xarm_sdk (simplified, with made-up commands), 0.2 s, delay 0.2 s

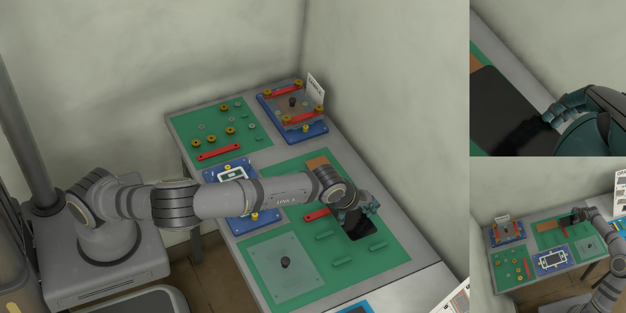R 608 -166 876, 0 0 -100, 100 6 0, 55, tips 12 6 104, 18 73 106, 4 75 105. Base. Camera 89 -765 1923, 23 62 -75, 94 -35 0
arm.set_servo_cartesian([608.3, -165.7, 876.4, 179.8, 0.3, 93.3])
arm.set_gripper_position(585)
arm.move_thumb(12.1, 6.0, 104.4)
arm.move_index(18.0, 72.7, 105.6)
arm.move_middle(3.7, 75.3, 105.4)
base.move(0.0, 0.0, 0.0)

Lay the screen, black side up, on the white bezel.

arm.set_servo_cartesian([525.5, -92.7, 884.1, 180.1, 0.0, 93.3])
arm.set_gripper_position(429)
arm.move_thumb(13.3, 20.4, 103.4)
arm.move_index(17.8, 63.5, 105.3)
arm.move_middle(3.6, 69.9, 105.1)
